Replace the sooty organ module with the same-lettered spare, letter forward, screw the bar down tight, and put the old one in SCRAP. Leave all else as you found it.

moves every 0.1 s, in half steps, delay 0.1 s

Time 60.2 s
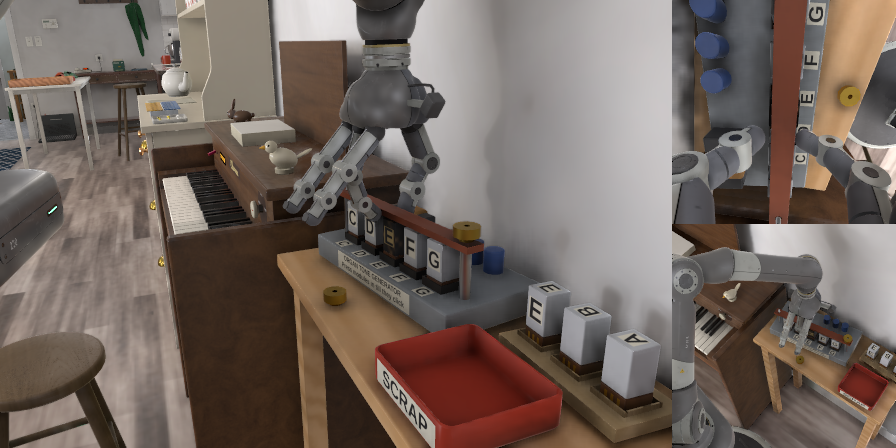C518 R515552429500600500412500453027t500470676i530625657m500521678r470625657e428438440

Rt500504498i500496503m500489497r500498502
Rt500507497i500493506m500483494r500494505
Rt500510496i500493506m500482493r500492506
Rt500510496i500492506m500483493r500492506
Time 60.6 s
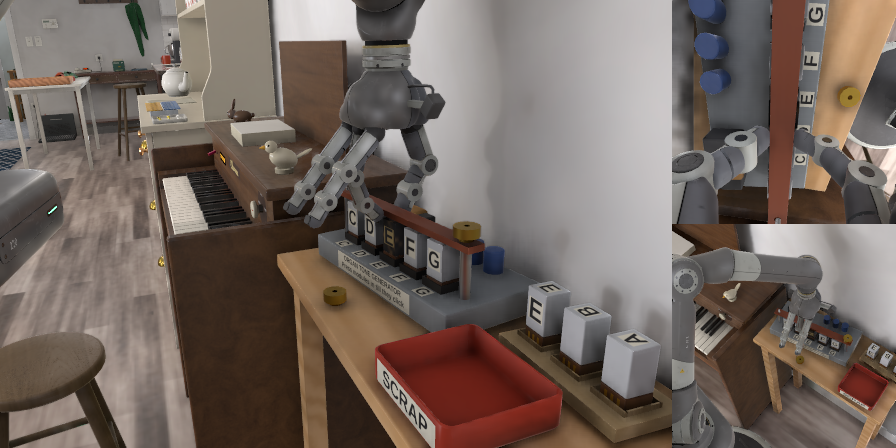C518 R515552429500600500412500453018t500475675i530620661m500517678r470621660e428438440

R500496500t500510497i500492506m500483493r500492506
R500486500i500492506r500492505
R498478499500498500500i500492505r500492505
R485482490500488500500i500492505r500492505
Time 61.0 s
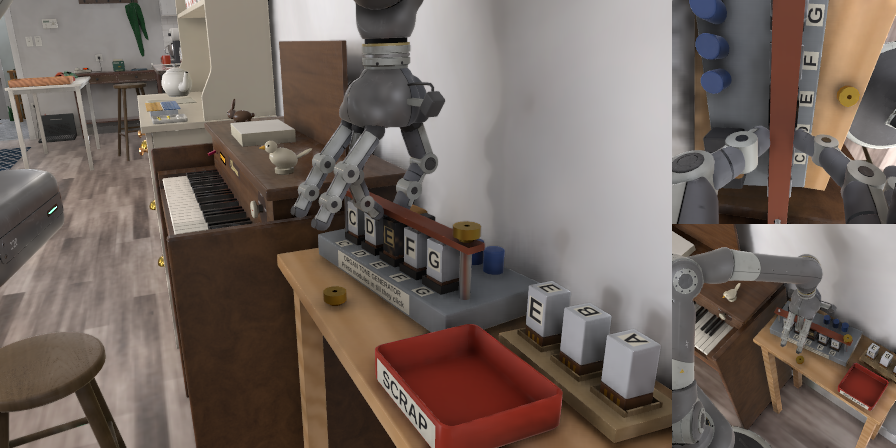C518 R515550429500600500412500453018t500476675i530611668m500517678r470611668e427437439

R471488479500474500500i500492505r500492505
R457492467500462500500i500492505r500492505
R451496459500454500500i500493504r500492504
R452500450500450500500i500496502r500493503
